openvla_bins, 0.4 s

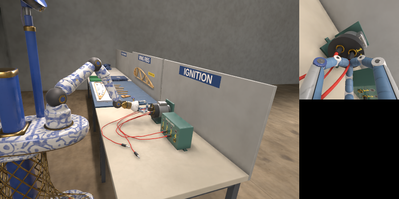R -18 72 1443, 89 17 42, 45 -21 -87, 4, tips 0 -9 133, 9 5 133, -8 5 133. Base. Camera 625, 7 -95 -30

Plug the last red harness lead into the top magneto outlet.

135 127 131 128 128 128 0 128 127 129 128 129 129 127 128 128 128 128 128
